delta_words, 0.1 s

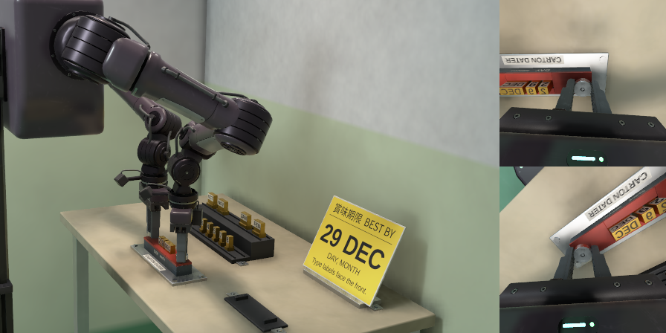R -132 607 1548, 0 100 0, 1 0 100, 26. L -221 607 1700, 0 100 0, -41 0 91, 25. Base. Camera 1513, 1 24 97, 100 -5 0

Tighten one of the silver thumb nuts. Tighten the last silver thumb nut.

R right 0 cw 28 close 26 L right 2 down 1 away 1 cw 28 close 25 B500500500
